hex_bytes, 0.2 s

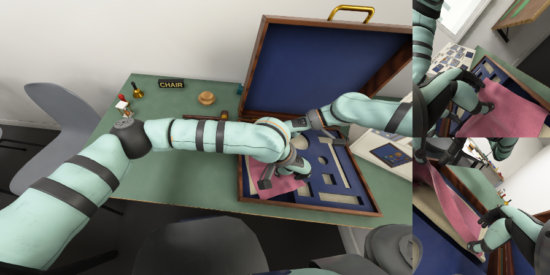R 273 431 262, -14 99 2, -99 -14 11, 44, tips 12 11 104, 18 67 105, 4 67 105. L 249 392 116, 17 99 -2, -98 17 10, 36, tips 12 -15 104, 18 -63 105, 4 -64 106. Base. Head -7 44. Camera 488, 2 85 52, 100 -3 0

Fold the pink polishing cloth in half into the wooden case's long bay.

8157EF8A080080080074A8008008008008008008008008008008008008008008008D7800800800800800800800800800800800800800800
